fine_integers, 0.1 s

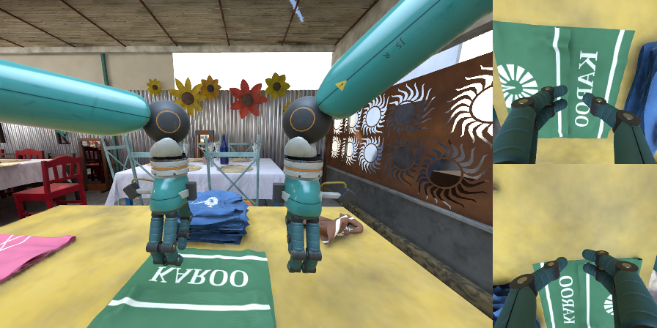R 464 -88 886, 0 1 -100, -100 4 0, 22, tips 0 -20 146, 12 19 147, -12 20 146. L 481 132 884, -1 0 -100, 100 -6 -1, 22, tips 0 21 145, 12 -19 147, -12 -19 146. Base. Head 0 10. Camera 201 1 1098, 99 0 -17, 0 -100 0
46402,-8840,88558,-21651,22593,139,2218,0,-1999,14553,1152,1905,14651,-1152,1952,14637,48112,13239,88375,-22799,-21556,75,2240,0,2051,14539,1152,-1921,14660,-1151,-1878,14638,0,0,0,-1,1735

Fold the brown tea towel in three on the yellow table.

46411,-8876,88525,-21647,22589,150,2218,0,-1995,14558,1151,1982,14648,-1151,2020,14669,48109,13164,88370,-22794,-21551,65,2214,0,2029,14533,1152,-1983,14636,-1151,-1926,14649,88,-3121,0,-2,1744
